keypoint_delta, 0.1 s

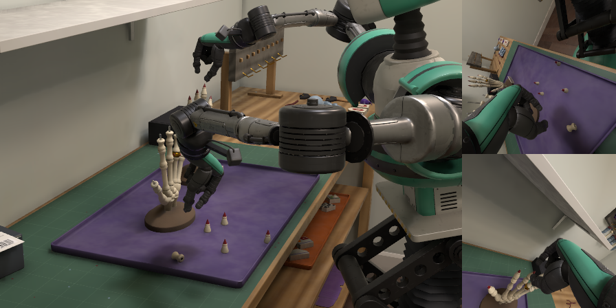R -61 342 1697, -29 92 26, -68 -39 62, 11, tips 15 29 124, 15 65 125, 6 44 74, -10 40 66, -21 39 60. L -60 530 1295, -35 94 6, -55 -15 -82, 11, tips 15 -28 125, 16 -66 126, 7 -44 74, -10 -40 66, -21 -40 59. Base. Camera 644, 1 31 95, 100 -3 0

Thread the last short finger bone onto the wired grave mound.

R500500500497498503503502497t500500500i500500500m500500500r500500500l500500500 L471518484532512497543508501t500500499i500500500m500500500r500500500l500500500 B500500500
